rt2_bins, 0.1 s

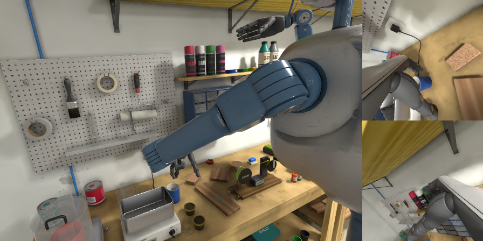R 577 -220 1850, 15 93 -35, 98 -10 16, 136, tips 21 -15 175, 30 148 177, 6 149 178, -18 150 173, -40 147 146. L 678 194 1038, -41 18 -89, -78 -57 25, 136, tips 21 16 175, 34 -148 177, 9 -149 178, -14 -57 94, -30 -56 85. Camera -216 677 1677, 85 -45 -27, -49 -87 -7

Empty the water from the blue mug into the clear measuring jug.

0 128 128 128 128 128 128 0 128 128 128 128 128 128 128 128 128 128 128 128 128 128 128 130 130 127 137 128 123 0 128 128 128 128 128 128 128 128 128 128 128 128 128 128 128
